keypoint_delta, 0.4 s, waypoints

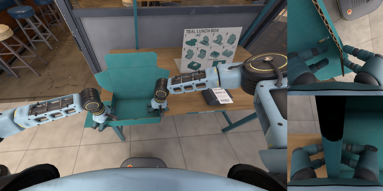R 83 577 299, 0 100 1, -100 0 -10, 3, tips 19 -11 106, 19 8 106, -19 8 106, -19 -11 106. L -201 553 220, 0 100 0, -38 0 -92, 30, tips 19 23 109, 19 -23 109, -19 -23 109, -19 23 109. Base. Head 0 54. Camera 1357, 0 81 58, 100 0 0

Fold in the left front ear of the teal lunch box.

R501509500496501499505501500t500511491i500485484m500486485r500516485 L519505524474500515526499484t500500500i500499500m500499500r500500500 B500500500
